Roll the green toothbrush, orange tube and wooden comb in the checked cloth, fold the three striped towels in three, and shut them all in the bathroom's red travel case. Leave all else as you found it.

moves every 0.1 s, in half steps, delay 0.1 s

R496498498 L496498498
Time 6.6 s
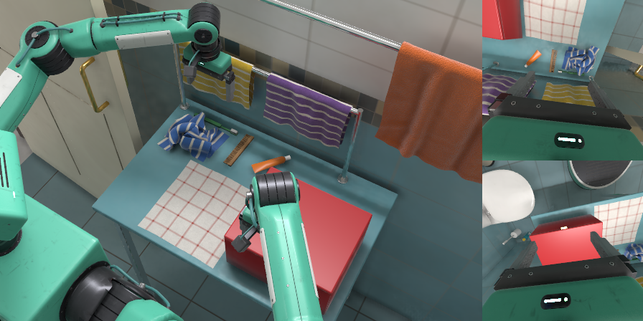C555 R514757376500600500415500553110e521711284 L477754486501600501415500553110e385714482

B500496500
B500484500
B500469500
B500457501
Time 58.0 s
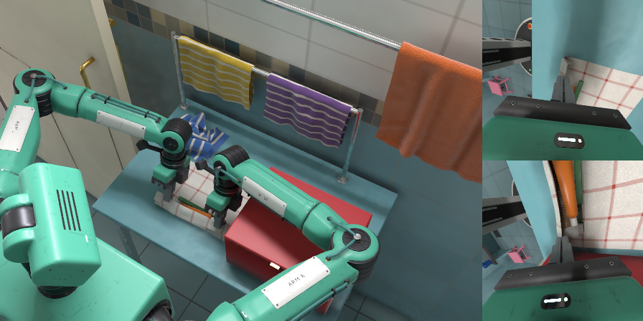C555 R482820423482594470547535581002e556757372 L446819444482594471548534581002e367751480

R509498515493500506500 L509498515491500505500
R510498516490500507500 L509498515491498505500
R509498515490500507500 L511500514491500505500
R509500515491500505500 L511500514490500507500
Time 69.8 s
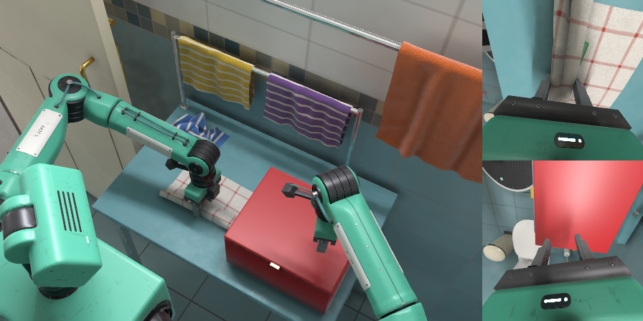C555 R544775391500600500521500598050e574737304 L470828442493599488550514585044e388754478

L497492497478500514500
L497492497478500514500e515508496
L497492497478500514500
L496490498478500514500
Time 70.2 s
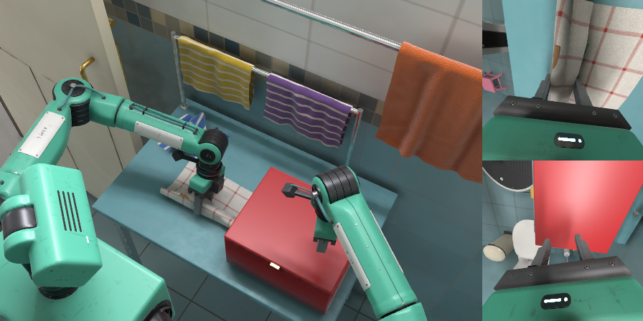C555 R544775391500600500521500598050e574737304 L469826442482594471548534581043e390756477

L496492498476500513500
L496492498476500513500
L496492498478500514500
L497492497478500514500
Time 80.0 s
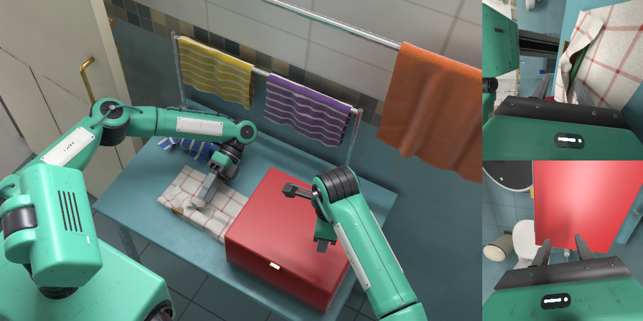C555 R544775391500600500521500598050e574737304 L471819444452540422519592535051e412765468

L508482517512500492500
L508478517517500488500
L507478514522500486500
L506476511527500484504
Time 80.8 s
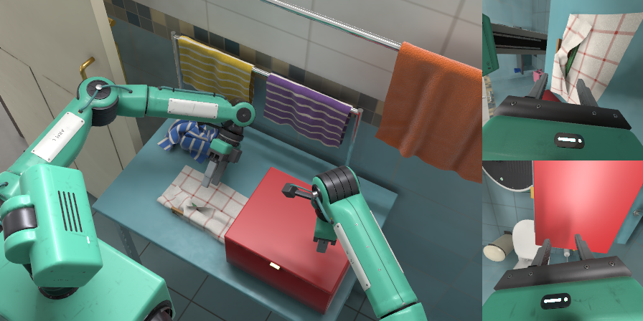C555 R544775391500600500521500598050e574737304 L475811451462568438534573559059e407749473

L497492501507500494500
hold
hold
hold
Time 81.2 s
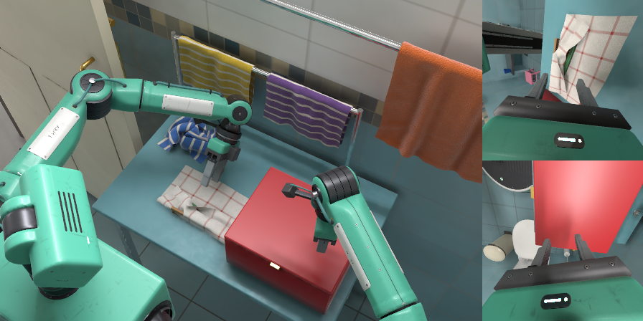C555 R544775391500600500521500598050e574737304 L475809451465574443537567564059e405745474

R486498511501494498500 L497496503508494501500
R475498526501488498500 L493494510514488502497
R462496540500482500500 L490492517518482504500
R455498550500478500500 L491492520522478505500
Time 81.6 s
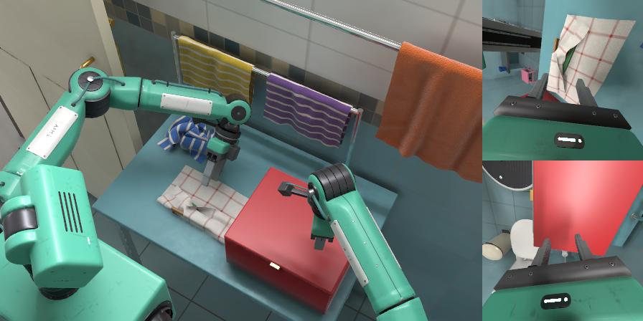C555 R542775393500600500516500599050e574737308 L475809452466577445533564569056e403744474

R454498554500478500500e499486570 L491492520524476504500
R455498552502478501497e495486570 L489492519526476505497
R455496550502476501500 L489494519524476504500
R456498548500476500500 L492494518523476504500e488472501
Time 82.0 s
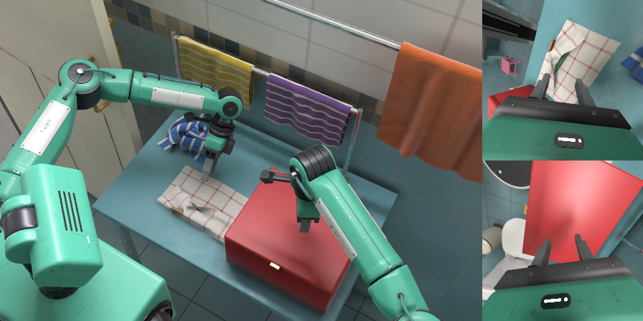C555 R533775405500600500500500600047e574734322 L473807456472584454518552584053e398737475

R459498547501478498500 L490496517521474503500e488470501
R459498547501478498500 L490496517521474503497
R459498547500476500500 L491496516521474503500
R460498545502476501497 L491498516519476502497
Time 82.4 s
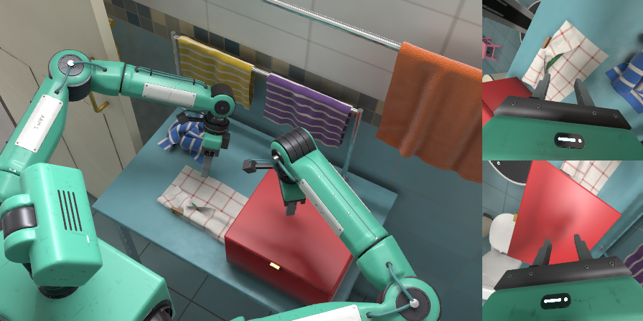C555 R524775415501600500483500598047e571733336 L471807460478590463499537593050e395731476

R463498543502478501500 L491498516517476501500
R463498543500476500500 L490498513516474503500
R463498543501476498500 L492498514517474501500
R464500541501476498500 L492498514515474500497e487482499
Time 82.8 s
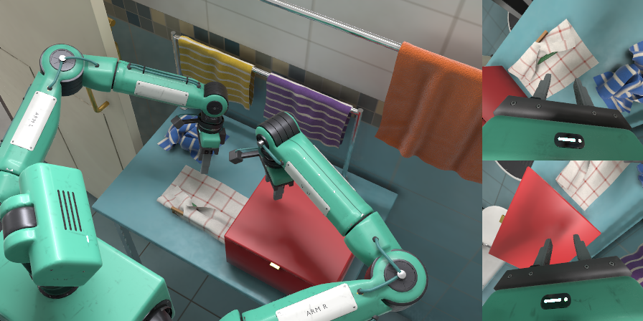C555 R516775425500600500465500594044e568733349 L470807464482594472480525595047e391726476

R466502542502474501500 L490502513516472498500e487482499
R465506543502472501497 L490506513516470498500e487484499
R465510543500472500500 L490508513516468498500e487484499
R466514542500472500500 L492510514517468497497
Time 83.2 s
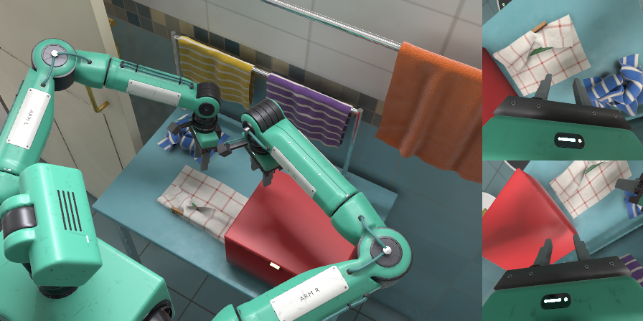C555 R509776435500600500447500585041e563733360 L468808467488597480460514591044e388722476

R467518540501472498500 L490514513517468497500
R469522539501472498500 L491516511515468496500
R471524535502472501500 L493516510513468495500
R475526531502476501497 L494516508512470497497
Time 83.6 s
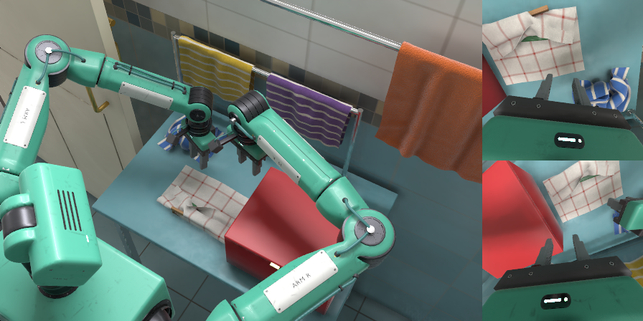C555 R502780444501600500430501572041e557735370 L466811470494599490439505579041e384719476

R480528524500480500500 L495516506512474499500e503492497
R485532519500482500500 L497518503510476498500e508494497
R491546516502486501500 L497520501508478497500e506506501
R493564510502488501500 L500520500506480496500e498518505
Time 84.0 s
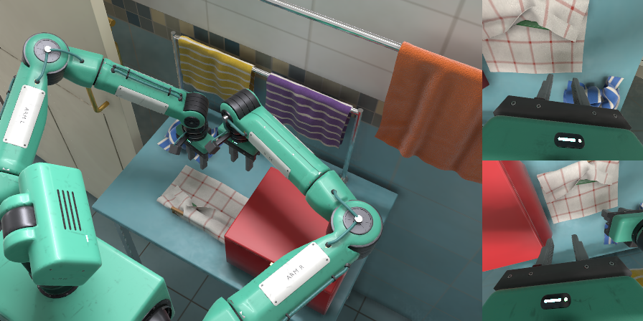C555 R498787451500600500419500559038e553739376 L465815472498600497424500565038e384717475

R497582507501490498500 L497522501503482497500e499530508
R495596506501492498500 L498524499503484499500e499530508
R497600503500494500500 L498526499503488499500
R500594500 L499526497
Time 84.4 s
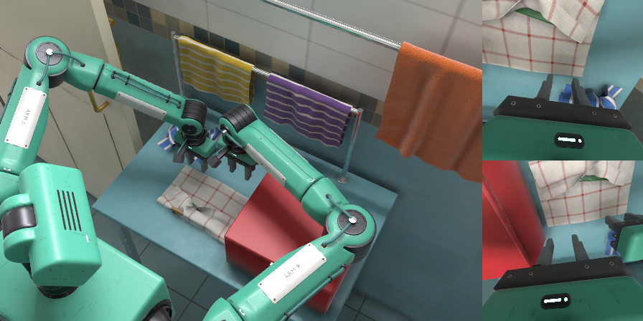C555 R496805453501600500415501553038e552747378 L465820472500600500416500554038e384721476

R500582500 L501524498
R498568499 L501522498
R498550499 L499518497
R499534497 L498512499
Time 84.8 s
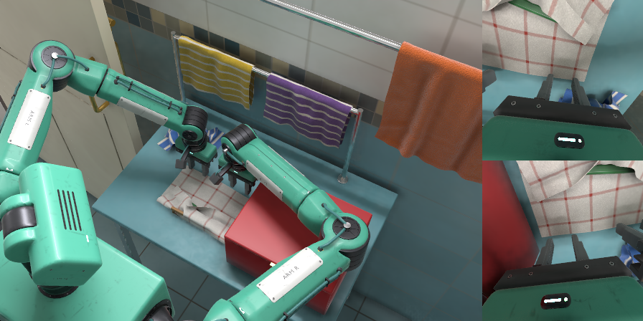C555 R496823453500600500414500552038e551757378 L465826472500600501414500552038e385725477

R499516497
L499500497
hold
hold
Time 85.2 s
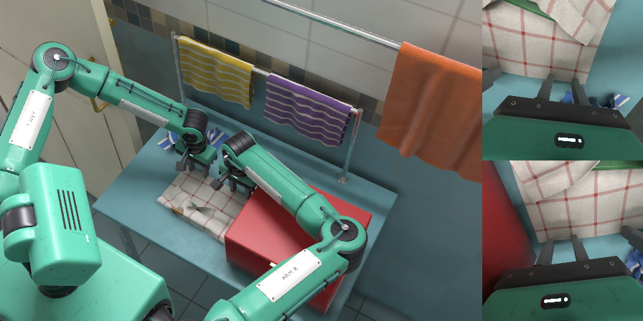C555 R496828453500600500414500552038e551760378 L465828472500600501415500552038e385726477

hold
hold
hold
L501498498
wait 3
R501500498
R501502498 L499502497
R499504497 L499504497
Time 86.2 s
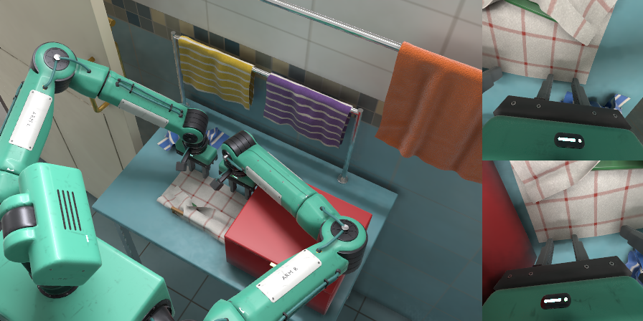C555 R497828453500600500414500552038e551760378 L465828472500600501415500552038e385726477

R498506499 L500504500
R498506499 L500504500
R499504497 L499506497
R499504497 L499504497
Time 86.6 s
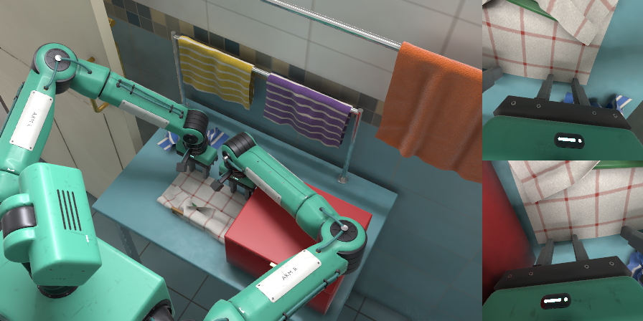C555 R496830453500600500414500552038e550760378 L466829472500600501415500552038e386727477

R500504500 L499506497
R500506500500500500496 L499506497500500500494
R497506501 L500504496
R497506501500500500493 L500504496499500502495
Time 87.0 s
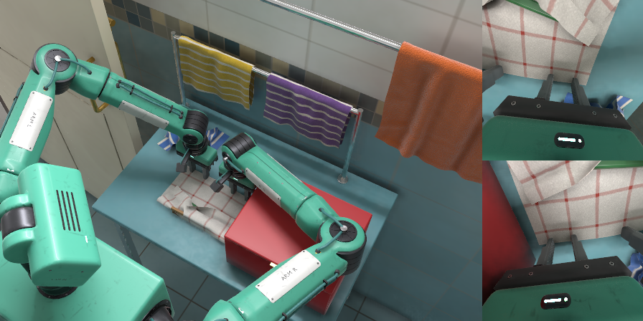C555 R496830453501600500414500552034e550761379 L466829472501600501415500552032e386727477

R496506500 L502504496
R496504500500500500496 L502506496500500500496
L502506496
R497504501500500500494 L502504496502500501494
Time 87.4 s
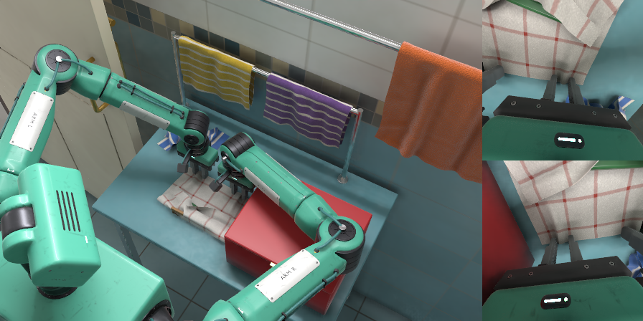C555 R496830454501600500414500552024e550761379 L467829472501600500415500552023e386728477

R496504500
R496504500502500501496 L502504496499500502496
R496504500 L502504495
R495504502500500500493 L502504495500498500493
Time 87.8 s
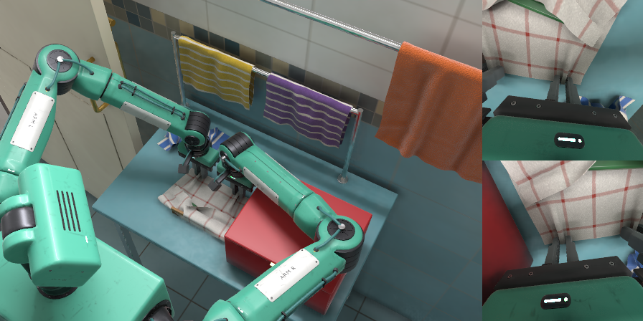C555 R495830454500600501414500551014e549761380 L467829471500600501415500552013e387728477

R492504503500500500493 L505504494500500500493
L504504495500500500500
R496504500
hold
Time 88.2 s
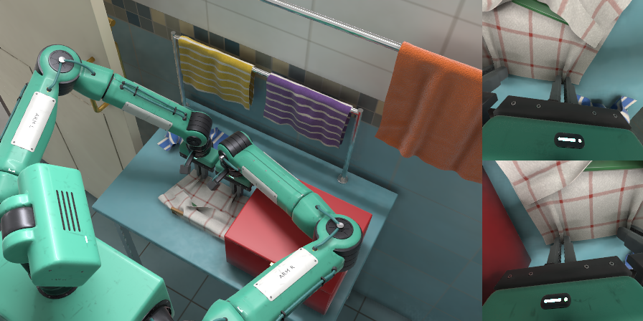C555 R494830455501600501414500551008e549761380 L468829471500600501414500552007e388728477

hold
hold
hold
L499502497
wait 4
R499496497 L499494497
R498486495 L498486495
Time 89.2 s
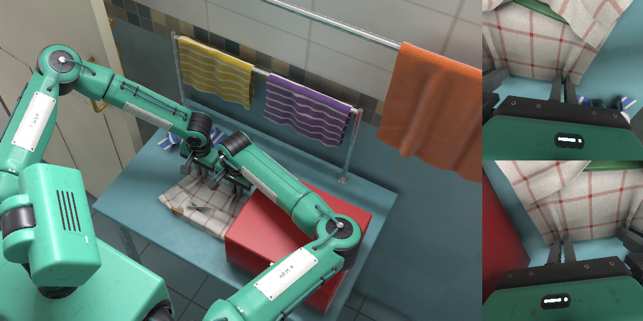C555 R494830455501600500414500551008e548761380 L468829471500600501414500552007e388728477

R496474494503502499500 L497474492503500499500
R495466491503502497500 L494468489503502497500
R494466489503500497500 L492466488503500497500
R493468486505500498500 L492468488505500498500
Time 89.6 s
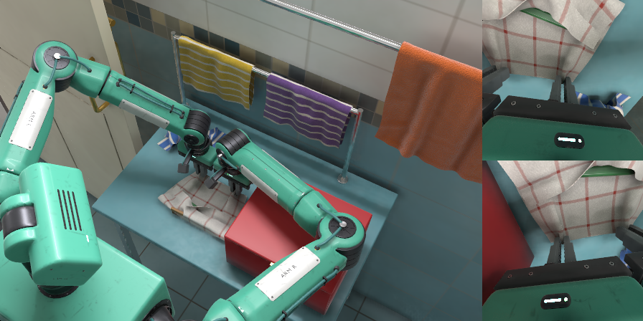C555 R493825454502600502415500552008e549759380 L468824469501600502415500552007e386725477

R491468485506500496500 L491470487506500496500
R490468482506500496500 L489470482507500494500e489474495
R488470479507500494500 L488470479507500494500
R487474476509500495500 L488472479509500495500
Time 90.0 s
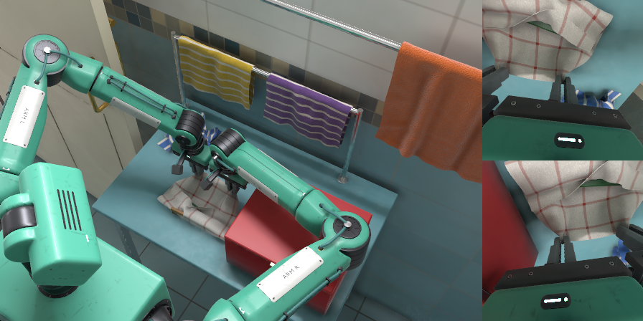C555 R491818450504600507415500552008e551755378 L465817466505600507415500552007e383719476

R487480476509500495500 L486478478508500497500
R487482476507500494500 L485482476508500497500
R485484476506500496500 L485484476507500494500
R483486475506500496500 L484484473507500494500
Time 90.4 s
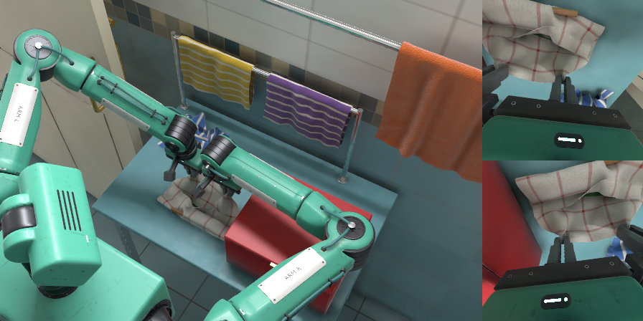C555 R488814446508599513415500552008e553752377 L463813461508599513415500552007e381714475

R482488472507500494500 L482488472509500495500e496482494
R483490470509500495500 L483490470509500495500e499482493
R485492471508500497500 L485492471506500496500e500490496
R486494474506500496500 L485494476505500498500e499492497
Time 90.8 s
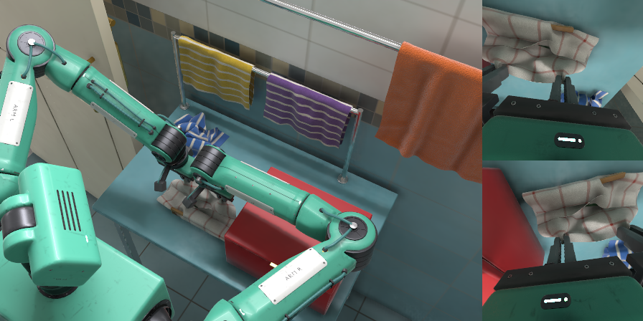C555 R485812440511598519415500552008e554751376 L459811455512597519414500552007e379709473

R487496481 L489496482503500497500
R491498487503500497500 L491498485503500497500
R496498494
R498498495
